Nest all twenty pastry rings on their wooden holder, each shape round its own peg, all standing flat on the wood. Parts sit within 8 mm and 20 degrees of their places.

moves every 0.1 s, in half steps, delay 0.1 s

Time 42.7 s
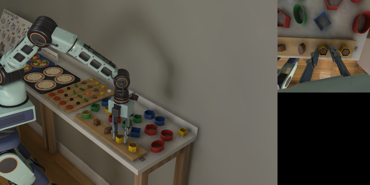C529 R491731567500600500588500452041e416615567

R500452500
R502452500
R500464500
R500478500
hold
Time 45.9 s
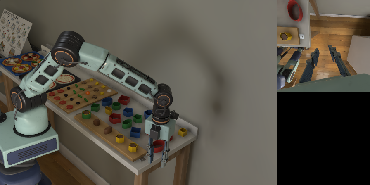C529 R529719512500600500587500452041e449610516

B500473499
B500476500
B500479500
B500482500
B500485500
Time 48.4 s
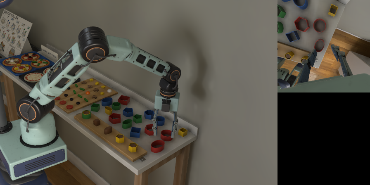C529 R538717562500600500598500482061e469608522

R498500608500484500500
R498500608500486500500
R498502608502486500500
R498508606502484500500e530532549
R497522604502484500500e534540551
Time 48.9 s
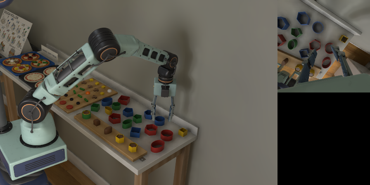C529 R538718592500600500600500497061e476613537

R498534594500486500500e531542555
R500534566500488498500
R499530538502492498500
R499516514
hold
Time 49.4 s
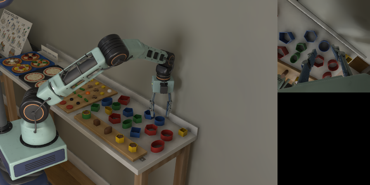C529 R537726611500600500600500508061e484623549

R500500500
hold
hold
hold
R502512502500498500500
R503526506
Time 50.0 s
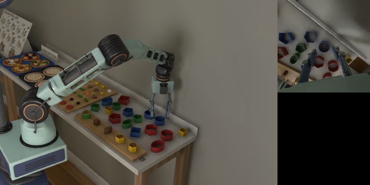C529 R537726611500600500600500508061e484623549

R504534504
R502532502
R500526500
R500518498
R500508498
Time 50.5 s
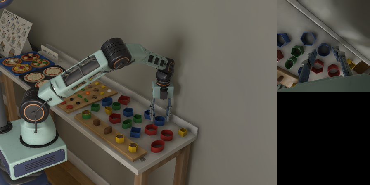C529 R538734612500600500600500509061e486627551

R500504500
hold
R500500500500500500484
hold
hold
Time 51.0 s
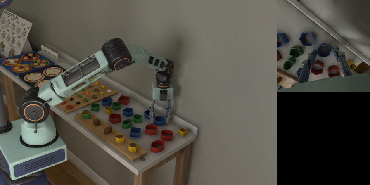C529 R538735611500600500600500509061e486627551

hold
hold
hold
R500500500500500500494
hold
hold
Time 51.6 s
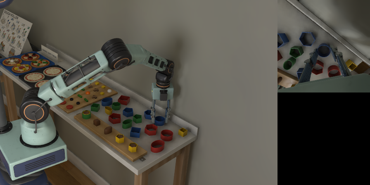C529 R538735611500600500600500509049e486627551

hold
hold
R500476500
R498454502
R486446501500504500500
R468454499500508502500
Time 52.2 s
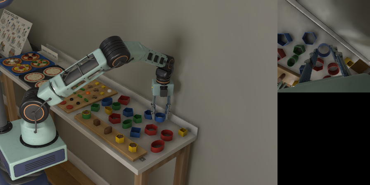C529 R537728612500600500600500508049e485625550

R440458501498512502500
R415464502498514500500
R405470504500514500500e447444487
R405476502500514502500e449452487
R406484500500514504500e450456494
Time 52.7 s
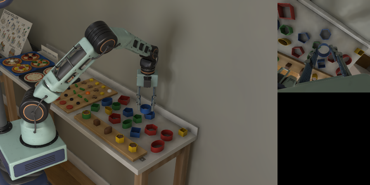C529 R517718612501600500600499496049e473611548

R405490502500514502500e450460500
R403496503500514502500
R403500503500514502500
R405500502498514502500
R407500502498512502500
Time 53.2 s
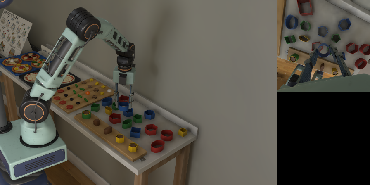C529 R491717613501600500598499482049e458599547

R405500502500512502500
R405500502500514502500
R405500502500514502500
R405504502500514502500
R409514502500514502500
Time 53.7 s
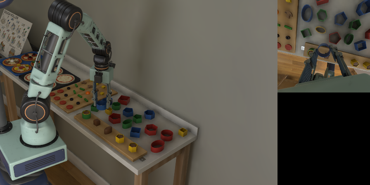C529 R465717613500600500595500470049e442592549

R417524503500514500500
R442526501500512500500
R468522501500508502500
R488514501
hold
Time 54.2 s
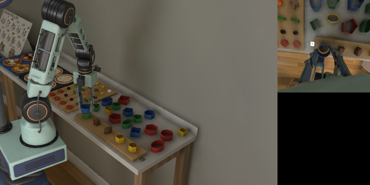C529 R449722614500600500592500460049e436591552

hold
hold
R500502500
R502508500
R500516500
R500522500
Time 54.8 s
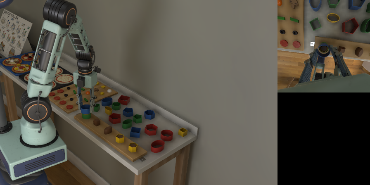C529 R449723614500600500592500460049e437591553

R500526498
R500526500
R500522500e519510508
R500514500e516508503
R500506500e506502503
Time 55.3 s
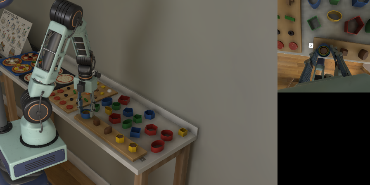C529 R449730614500600500592500460049e442594556

hold
hold
hold
R500500500500500500510
R500500500500500500506
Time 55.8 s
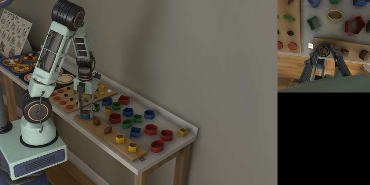C529 R449731614500600500592500460049e443594557

hold
hold
R500488500
R502466500
R508458505
